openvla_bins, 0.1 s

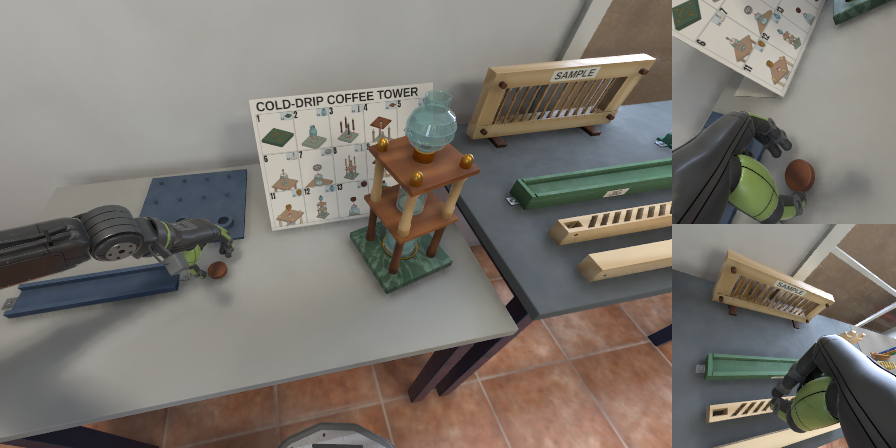R 491 -172 428, 0 67 75, 37 -69 62, 0, tips 14 37 124, 18 48 125, 6 44 68, -10 42 60, -21 40 55. L -257 80 647, 0 66 75, -52 65 -56, 49, tips 15 -15 124, 24 -79 125, 6 -79 125, -10 -40 66, -22 -39 60. Base. Camera 1303, 0 -66 -75

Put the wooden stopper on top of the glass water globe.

128 128 128 128 128 128 0 128 128 128 128 128 128 128 128 128 128 128 128 128 128 128 128 131 131 128 128 128 131 128 128 128 128 128 128 128 128 128 128 128 128 128 128 128 128 128 128
